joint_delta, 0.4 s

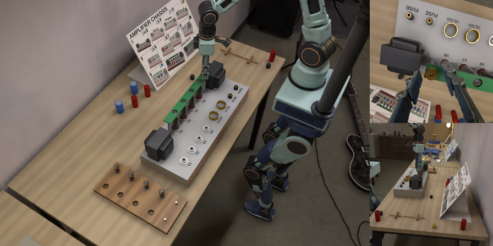R joints 10 21 39 117 -18 48 -171, 412 159 1027, 0 -1 -100, -50 87 -1, 46. Torso joints 415. Base. Camera -79 1118 2040, 32 -52 -79, -85 -52 0

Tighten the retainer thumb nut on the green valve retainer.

R646575697498366545490500 B500500500
